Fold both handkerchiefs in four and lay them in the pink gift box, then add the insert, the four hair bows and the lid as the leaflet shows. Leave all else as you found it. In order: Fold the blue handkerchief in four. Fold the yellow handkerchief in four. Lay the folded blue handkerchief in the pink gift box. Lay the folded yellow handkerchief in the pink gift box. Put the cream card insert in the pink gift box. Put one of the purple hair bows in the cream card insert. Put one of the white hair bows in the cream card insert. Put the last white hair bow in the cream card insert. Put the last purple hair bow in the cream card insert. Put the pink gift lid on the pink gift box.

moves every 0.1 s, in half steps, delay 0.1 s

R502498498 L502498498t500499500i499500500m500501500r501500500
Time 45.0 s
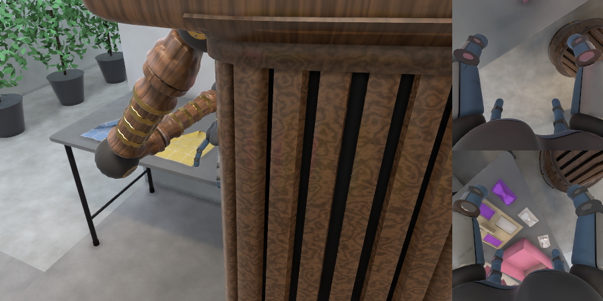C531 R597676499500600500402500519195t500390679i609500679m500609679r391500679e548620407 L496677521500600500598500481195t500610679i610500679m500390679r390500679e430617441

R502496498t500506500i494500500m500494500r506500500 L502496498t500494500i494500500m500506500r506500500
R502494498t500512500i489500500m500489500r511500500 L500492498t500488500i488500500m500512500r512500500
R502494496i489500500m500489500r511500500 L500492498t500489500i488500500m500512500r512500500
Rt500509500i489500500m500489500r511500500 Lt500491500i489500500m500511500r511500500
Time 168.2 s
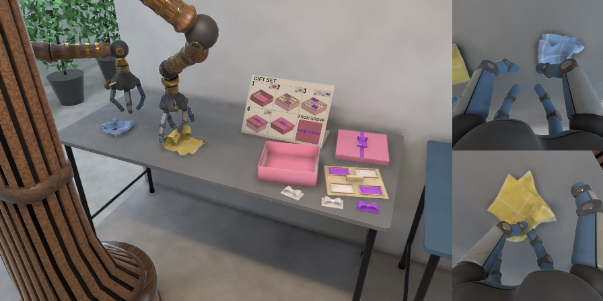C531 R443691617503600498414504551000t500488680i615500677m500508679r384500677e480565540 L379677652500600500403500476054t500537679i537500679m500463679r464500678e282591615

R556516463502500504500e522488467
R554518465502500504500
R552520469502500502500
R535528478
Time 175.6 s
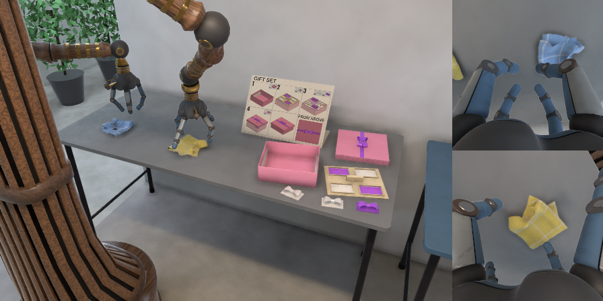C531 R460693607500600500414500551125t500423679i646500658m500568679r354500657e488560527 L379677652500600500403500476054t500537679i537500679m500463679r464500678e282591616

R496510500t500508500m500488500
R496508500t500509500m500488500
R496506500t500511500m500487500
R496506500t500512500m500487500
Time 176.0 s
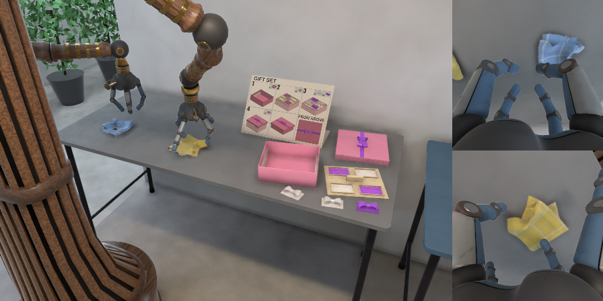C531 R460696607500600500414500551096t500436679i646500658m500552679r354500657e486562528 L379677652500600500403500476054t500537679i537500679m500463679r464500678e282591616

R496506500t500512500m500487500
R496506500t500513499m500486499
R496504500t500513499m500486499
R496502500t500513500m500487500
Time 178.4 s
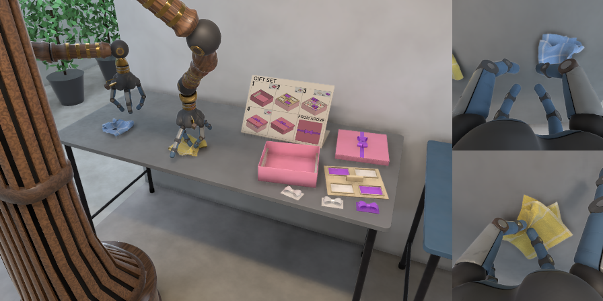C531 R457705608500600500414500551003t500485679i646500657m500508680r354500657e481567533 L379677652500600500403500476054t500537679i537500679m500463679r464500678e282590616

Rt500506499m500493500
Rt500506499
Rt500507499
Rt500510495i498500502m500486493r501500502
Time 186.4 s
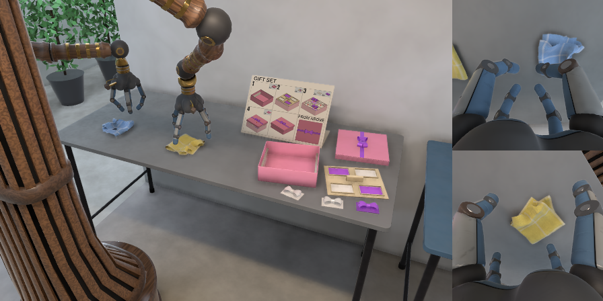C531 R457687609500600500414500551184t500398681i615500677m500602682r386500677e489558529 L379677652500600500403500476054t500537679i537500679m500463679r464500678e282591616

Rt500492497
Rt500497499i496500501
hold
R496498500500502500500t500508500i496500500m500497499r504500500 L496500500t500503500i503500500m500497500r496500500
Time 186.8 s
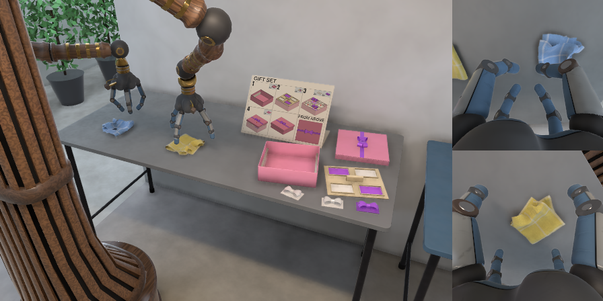C531 R457687609500600500414500551195t500390679i610500679m500609679r390500679e489558529 L379677652500600500403500476054t500537679i537500679m500463679r464500678e282591616

R494498502500508500500t500513500i491500500m500492499r510500500 L490502501t500504500i504500500m500496500
R490500503500516500500t500512500i488500500m500489500r512500500 L484506505
R486500505500526500500t500508500i489500500m500489500r512500500 L477510511
R484500507500532500500t500505500i489500500m500488500r512500500 L469512514500502500500
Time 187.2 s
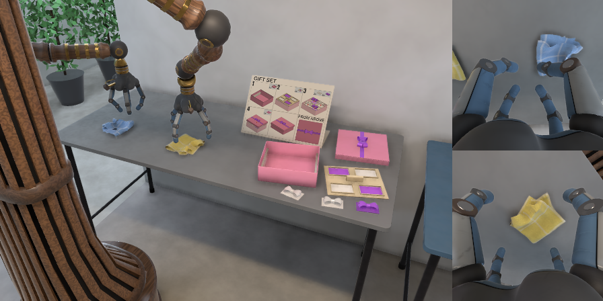C531 R455687610500600500423500564172t500405679i596500679m500597679r404500679e488561528 L376679654500600500403500477061t500541679i541500679m500460679r460500678e281591615

R484500507500534500500t500505500i489500500m500489500r512500500 L463514516
R484500507500534498500t500505500i489500500m500489500r512500500 L461518516500502500500
R484500507502532498500t500506500i489500500m500488500r512500500 L461518518
R484500507502532500500t500507500i489500500m500488500r512500500 L459518518500502502500
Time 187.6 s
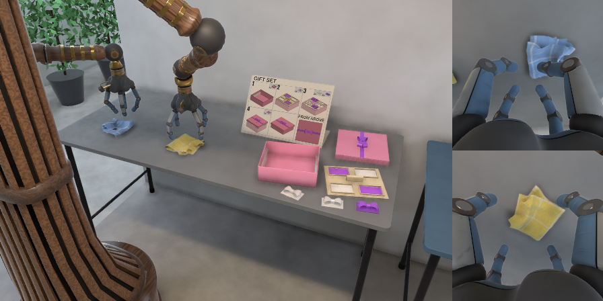C531 R452688612500600500440500580155t500410679i585500679m500585679r417500679e483566526 L369682658500600500402500478062t500541679i541500679m500459679r460500678e276591614

R484500507500534500500t500508500i489500500m500488500r512500500 L461518516
R484500507500534500500t500508500i489500500m500488500r512500500 L465518516500502500500
R486500507500532500500t500509500i488500500m500488500r512500500 L467514516
R486500505500530500500t500509500i488500500m500488500r512500500 L473510513
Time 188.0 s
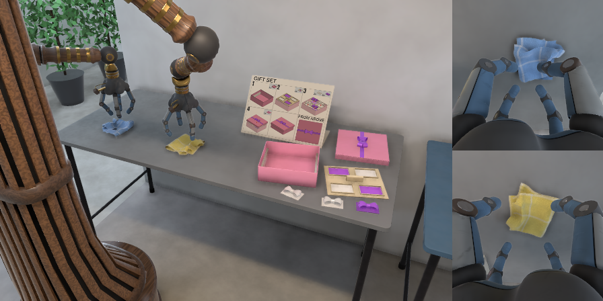C531 R449688614500600500465500594127t500422679i570500679m500569679r433500679e478571525 L360687662500600500402500479062t500541679i541500679m500459679r460500678e272590613

R488500503500524498500t500509500i488500500m500488500r512500500e486512505 L480508509
R490500503500516498500t500509500i488500500m500488500r512500500 L486506505500502500500
R496500502500508500500t500511500i488500500m500488500r512500500 L492502502
Rt500512500i487500500m500488500r512500500
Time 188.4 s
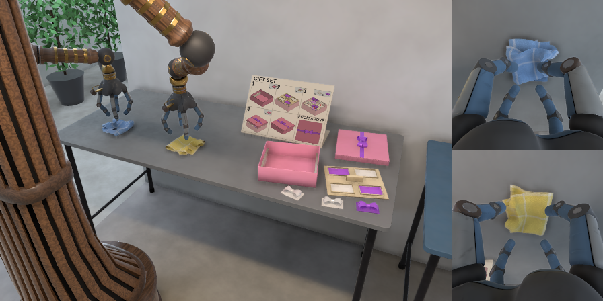C531 R447688615500600500475500597105t500432679i558500679m500557679r445500679e476573525 L358688663500600499402500480062t500541679i541500679m500459679r460500678e271590613

Rt500512500i487500500m500488500r512500500
Rt500512500i487500500m500488500r511500500
R498498498t500513500i494500500m500495500r505500500
Rt500513500i494500500m500495500r504500500
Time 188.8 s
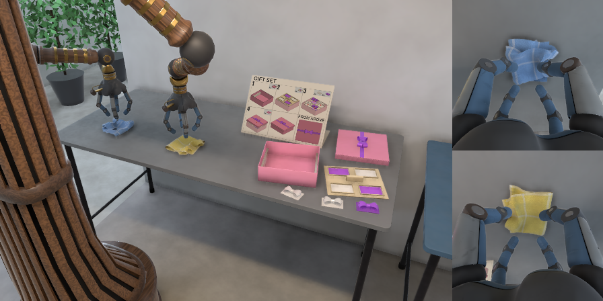C531 R447688615500600500475500597074t500450679i543500679m500544679r458500679e476573525 L358688663500600500402500480062t500541679i541500679m500459679r460500678e270590613

Ri498500500m500499500r501500500
Rt500506498i487500496m500487496r512500496
R498502498500502500500t500503500i499500500m500498500r501500500 L498502498
R500518500502506500500t500506499i493500498m500493498r507500498 L492518502
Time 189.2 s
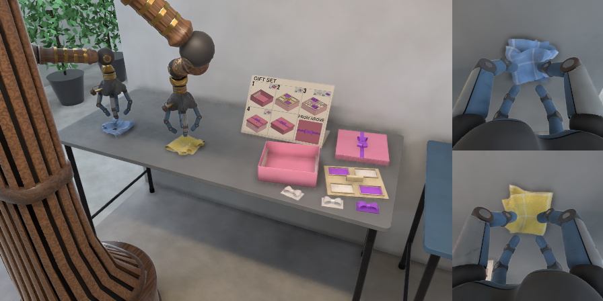C531 R447688615500600500476500597059t500457678i536500677m500536677r464500677e476574525 L358688663500600500402500480062t500541679i541500679m500459679r460500678e271590613

R500536502502512500500t500513496i486500494m500486494r514500494 L486536505502502500500e506496508
R498550502500518498500t500501500i501500500m500501500r498500500 L482550509502504500500
R500556502500518498500i507500502m500507502r493500502 L480556509500506498500
R498550502502512500500 L486550505500504498500
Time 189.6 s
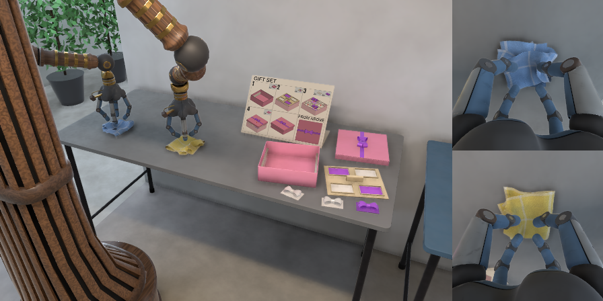C531 R447699615500600500487500599053t500462678i534500677m500534677r466500676e470579526 L355699665500600500401500483062t500541679i541500679m500459679r460500678e272590614

R498540500i507500502 L492540502
R500532498 L496534498
R500526496 L498528498
R498516498r499500501 L498514498
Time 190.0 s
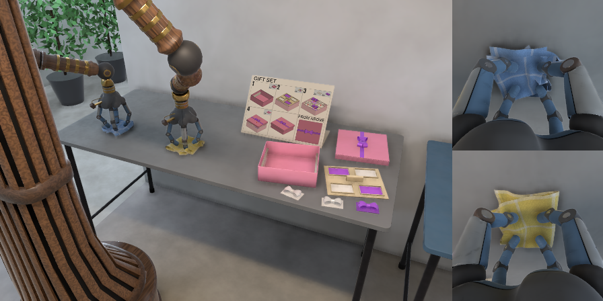C531 R448707616500600500489500599060t500460678i540500678m500540678r461500678e466581528 L354707666500600500401500483061t500541679i540500679m500460679r460501678e275590614

Rt500498501 L498510498m500501500r499499501
Rt500503501i496500501m500496501r503500501 Lt500496500i496500500m500505500r503500501
hold
Rr504500501 Lt500496500r504500500
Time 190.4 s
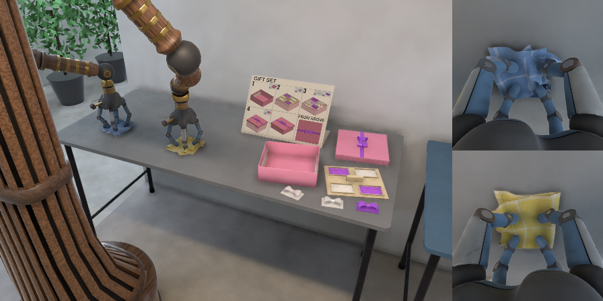C531 R447707616500600500489500599056t500462678i538500679m500538679r462500679e465581529 L353707666500600500401500483055t500537678i538500678m500463679r462500678e276590614

Rt500504500i495500500m500495500r504500500 Lt500496500i496500500m500504500r504500500
Rt500504500i495500500m500495500r505500500 Lt500496501m500504501
Ri495500500m500495500r505500500 Li497500501r503500501
Rt500503501i496500500m500495500 Lt500496501i497500501m500504501r503500501
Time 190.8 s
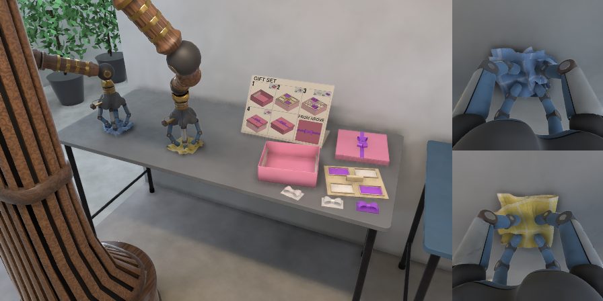C531 R447707616500600500489500599047t500467678i533500679m500533679r467500678e465581529 L354707666500600501401500483046t500533679i535500678m500467679r466500678e275590614

Rt500503501i496500500m500495500r504500500 Lt500495500i496500501m500505500r503500501
Rt500503501i496500501m500495500r504500501 Lt500495500i496500500m500505500r504500500
Rt500498500i496500500m500495500r504500500 Lt500495500i495500500m500505500r504500500
Ri495500500m500495500r505500500 Lt500496500i496500500m500505500r504499500
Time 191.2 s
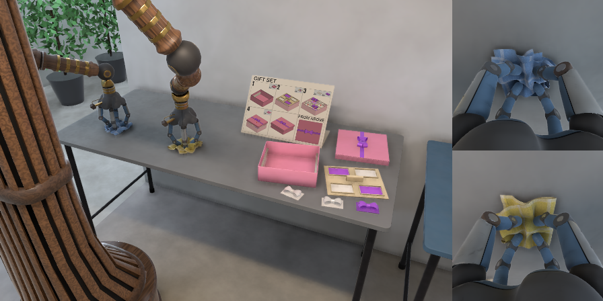C531 R447707616500600500489500599038t500469678i528500679m500527679r471500679e465581529 L354707666500600501401500483034t500526679i529500678m500473679r470501678e276590614

Ri495500500m500495500r505500500 Lt500496500i496500500m500505500r504499500
Ri496500500m500495500r505500500 Lt500496500i496500500m500505500
Rt500498501i496500500m500495500r505500500 Lt500496500i496500500m500505500r504500500
Ri495500500m500495500r505500500 Lt500496500i496500500m500505500
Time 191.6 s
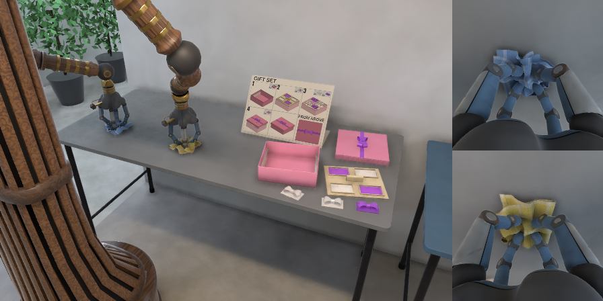C531 R447707616500600501489499599034t500468678i524500679m500522679r476500679e465581529 L354707666500600501401500483026t500523679i526500679m500477679r472500678e275590614

Rm500495500r505500500 Lt500495500i496500500m500505500r501500500
Ri495500500m500495500r500501500 Lt500495500i495500500m499505500r499500500
Ri495500500m500499500r499500500 Lt500501500i495500500m499500500
Ri495500500 Lt500502500i495500500
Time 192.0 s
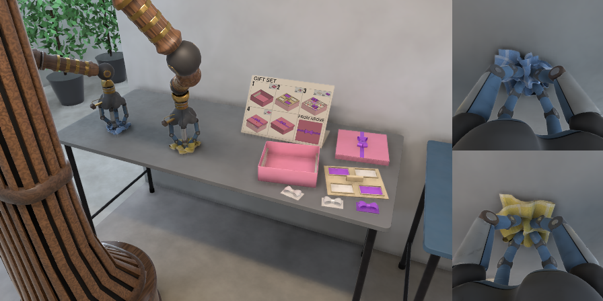C531 R447706616500600501489499599032t500467678i520499679m500519679r477500679e465581529 L354706666500600500401500483020t500519679i523500679m500480679r472500679e275590614

Ri499501499m500498499r501500499 Lt500493496i491500495m500510494r509500496
R500510496t500509496i485501491m500483491r516500492 L498510498t500483491i478500487m500524486r523500488
Rt500519491i473501482m500470482r529500483 Lt500475485i468500477m500535476r535500479
Rt500524487i467501476m500464475r534500477 Lt500478486i470500479m501532478r530500481
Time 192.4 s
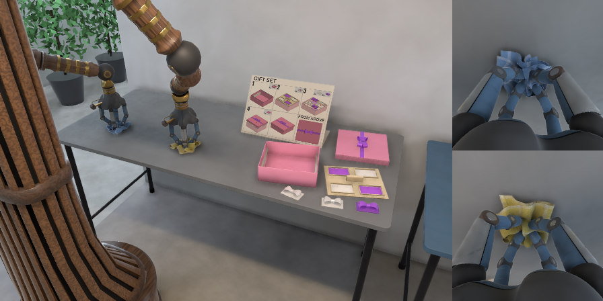C531 R447707616500600501489499599019t500474675i513498675m500513676r484498675e465582529 L354707666500600500401500483008t500514676i516500675m500486675r481500674e276590614

Rt500518490m500469477r528502480 Lm500530479r526500483
Rt500515492i471503479r528502481
hold
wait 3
R500490496 L500490496
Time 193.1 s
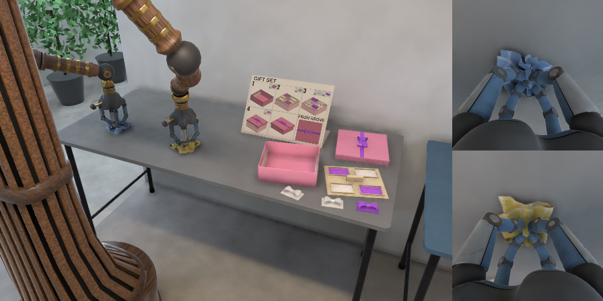C531 R447707616500600501489499599014t500478674i512497675m500512676r485498675e465582528 L353707666500600500401500483006t500513676i516500675m500487675r482500674e276590614

R500472496 L500472496
R500460496e520486495 L498460498
R498456498m501470478e522484497 L498456498
R498460498 L498460498
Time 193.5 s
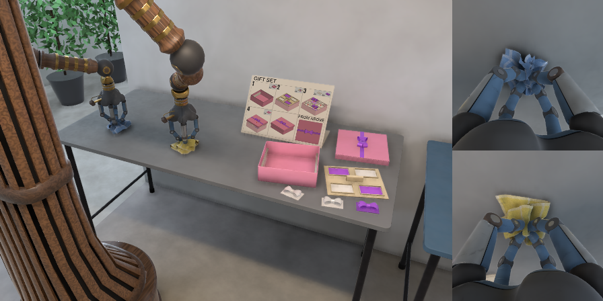C531 R448700616500600501489499599013t500479674i512497675m499512676r486498675e469579526 L354700666500600500401500483005t500513676i515500675m500488675r482501674e272590613

R498468498 L498468498
R498480498i471503479 L498482498
L498494498
hold
